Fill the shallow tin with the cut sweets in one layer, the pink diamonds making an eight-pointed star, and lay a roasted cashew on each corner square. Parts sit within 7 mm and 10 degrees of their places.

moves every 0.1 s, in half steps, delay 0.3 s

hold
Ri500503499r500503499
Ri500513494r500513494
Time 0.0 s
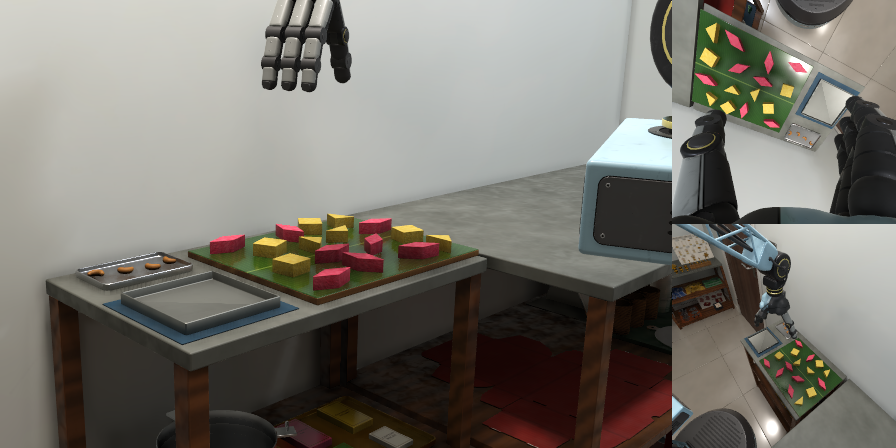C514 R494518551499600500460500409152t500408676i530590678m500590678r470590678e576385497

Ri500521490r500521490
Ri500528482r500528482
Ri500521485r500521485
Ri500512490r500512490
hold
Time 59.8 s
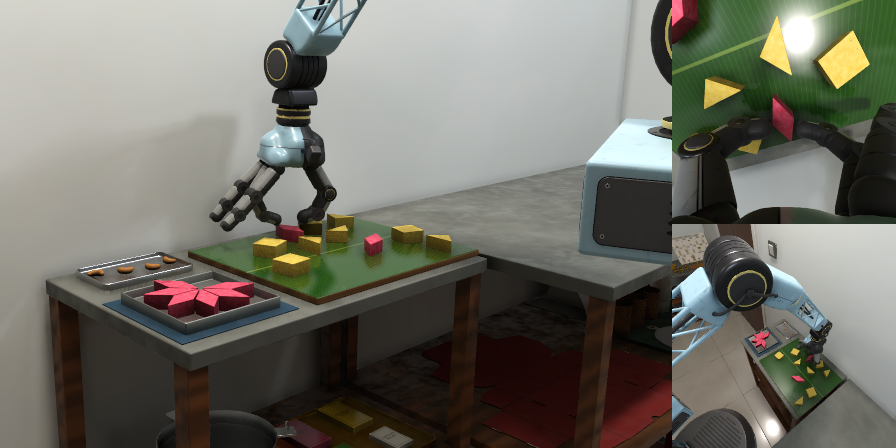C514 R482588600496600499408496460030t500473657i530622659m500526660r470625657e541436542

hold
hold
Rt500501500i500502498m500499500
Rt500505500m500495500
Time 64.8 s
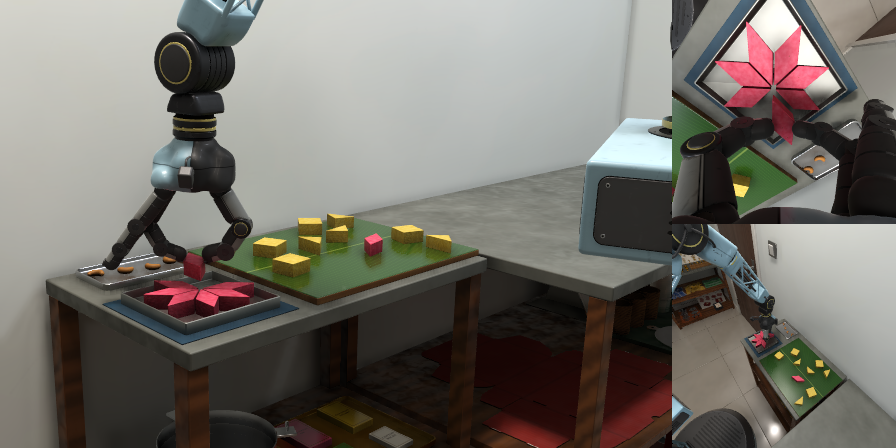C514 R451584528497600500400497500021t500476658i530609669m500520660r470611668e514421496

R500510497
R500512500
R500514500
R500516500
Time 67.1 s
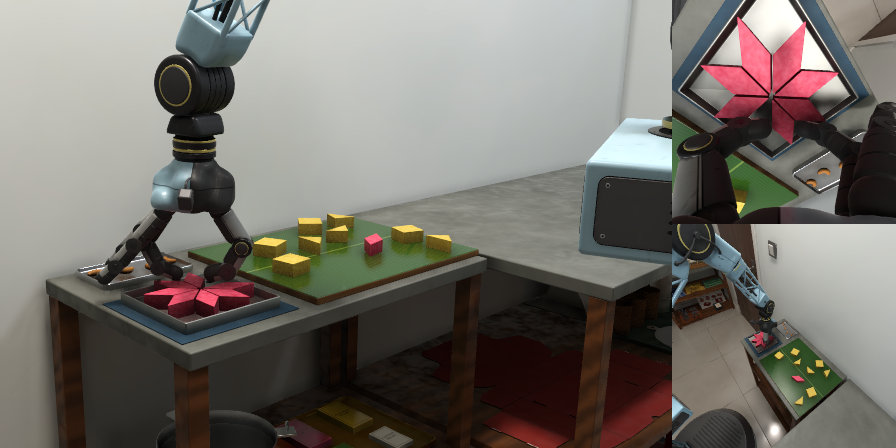C514 R451591527497600500400497500029t500472658i530620662m500525660r470623658e512425497

R552472541499512501500
R568488556500516500500
R578498566499520499500
R581500566499520499500
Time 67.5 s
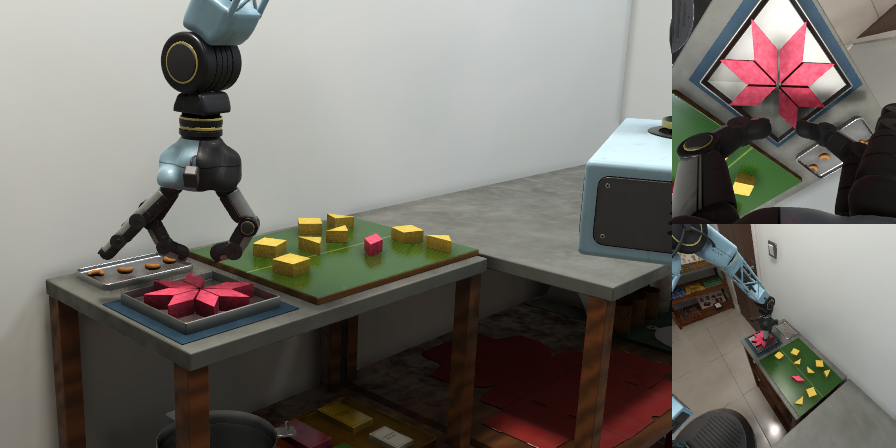C514 R454583530496600500400496503030t500472658i530624658m500525660r470624657e517419496

R582500567500520500500
R582500567500520500500
R581500566501520499500
R581500566501520499500
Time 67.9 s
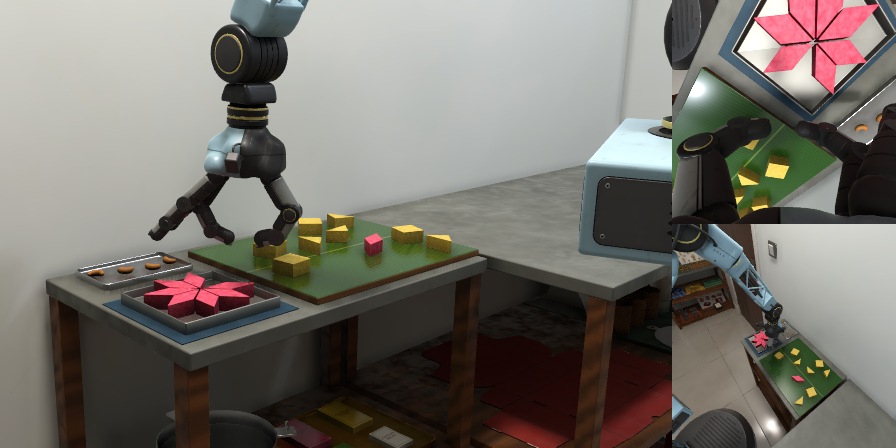C514 R470581543496600500401496517030t500472658i530624657m500525660r470624657e525415504

R581498566500518500500
R582500567499518499500
R581500566499520499500
R579500564500520500500
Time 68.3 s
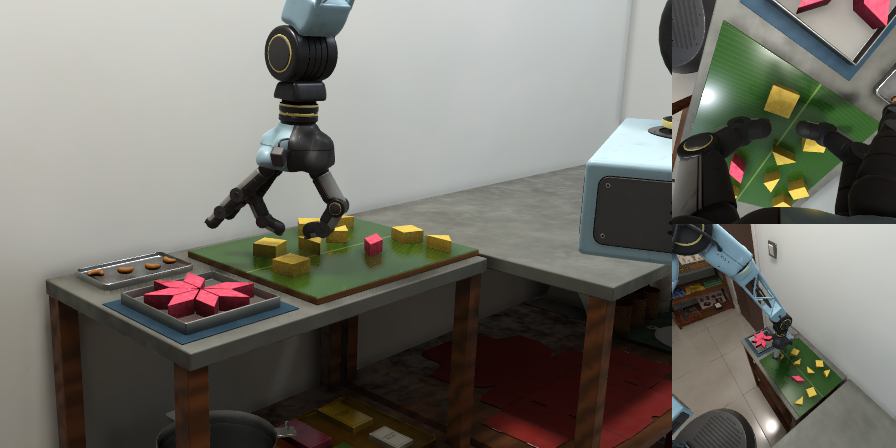C514 R488581558496600501405496532030t500472658i530624657m500525660r470624657e533413512

R579500564501520499500
R575502560501518499500
R556512546500514500500
R538518529500510500500
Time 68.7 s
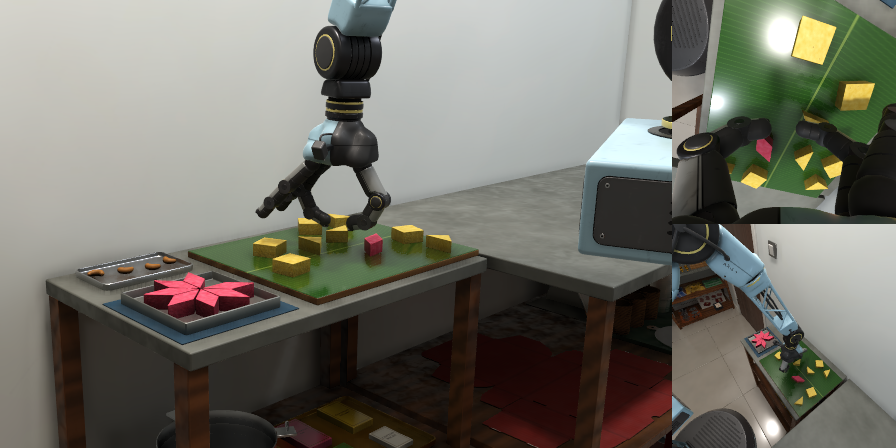C514 R506581572497600501411496545030t500472658i530624657m500525660r470624657e543413521

R519514515
R504506504
R500500500
hold
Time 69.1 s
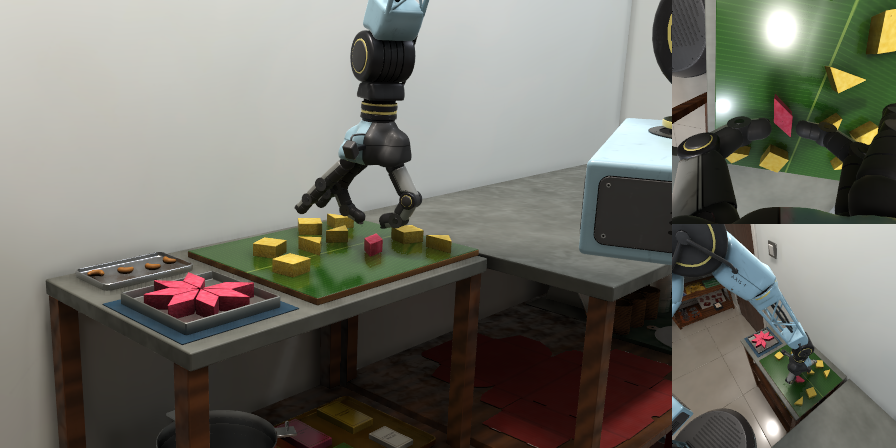C514 R519583583497600501416497555030t500472658i530624657m500525660r470624657e549415528

R500502500
R499512501
R496524504
R496528504501498501500
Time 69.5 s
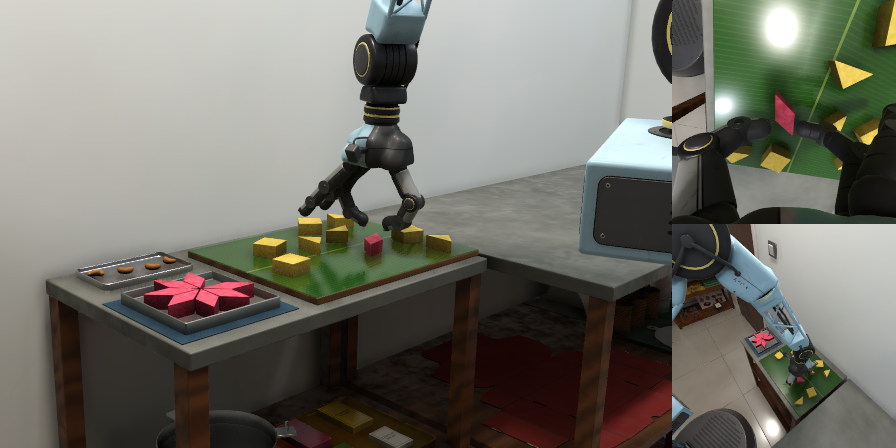C514 R519584583497600502416497555030t500472658i530624657m500525660r470624657e549415529

R499524501
R501512499500500500500
hold
hold
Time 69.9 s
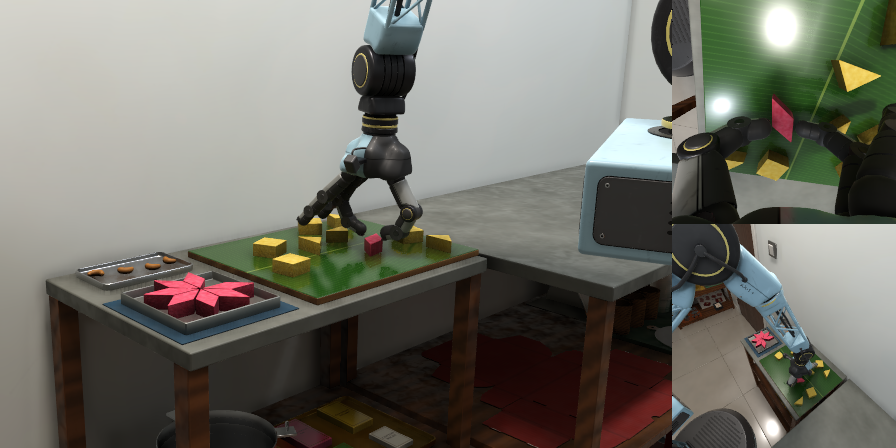C514 R519589584497600502416496554030t500472658i530624657m500525660r470624657e548418531

hold
Rt500504500m500496499
Rt500505500m500495499
Rm500495500
Rt500504500m500495500
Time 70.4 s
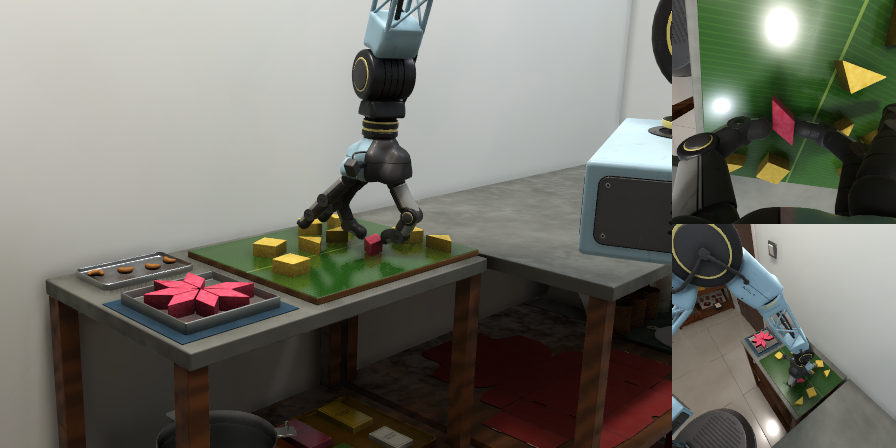C514 R519590584497600502416496554030t500472658i530624657m500525660r470624657e547419532

Rt500498500m500500501
Rt500500499i500499501m500497498r500499501
Rt500502498i500494505m500494497r500494505
Rt500502499i500493506m500496498r500493506
Rt500504499i500493506m500495498r500492506
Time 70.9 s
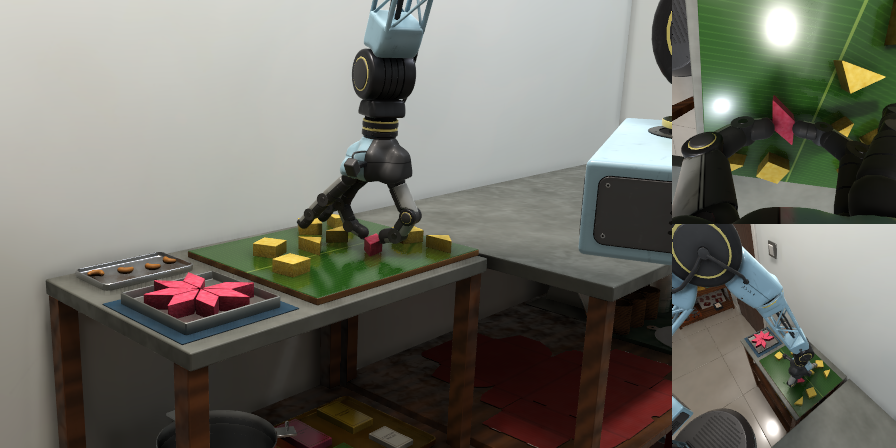C514 R519590584497600502416496554022t500476658i530624657m500521660r470624657e547419532

Ri500492506m500494498r500492506
R500496500t500505498i500492506m500493497r500492506
R500490500i500492506m500492497r500492505
R500476500t500505498i500492505r500492505
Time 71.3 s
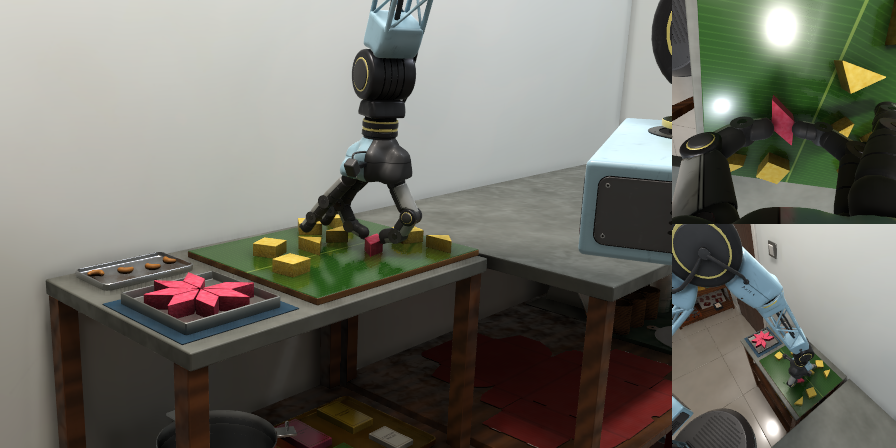C514 R519590584497600502416496554022t500475658i530618663m500520660r470617663e547419532

R500462500i500493504r500492505
R493458493r500492505
R479462481500502500500i500494503r500492505
R460472464500504500500i500493503m500492496r500491504e474480457
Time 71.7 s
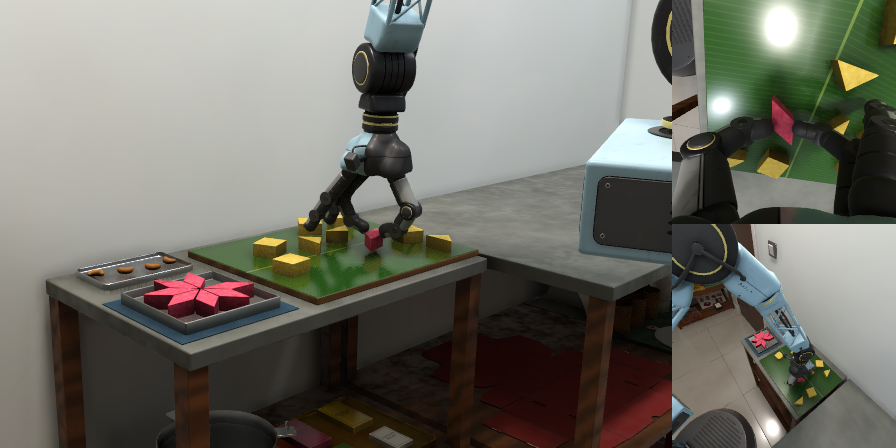C514 R519586584497600502416496554021t500476658i530608670m500520660r470608669e548418530

R439486442500506500500
R426496430500508500500i500494503r500495502
R421500426499508499500
R419500426499508499500
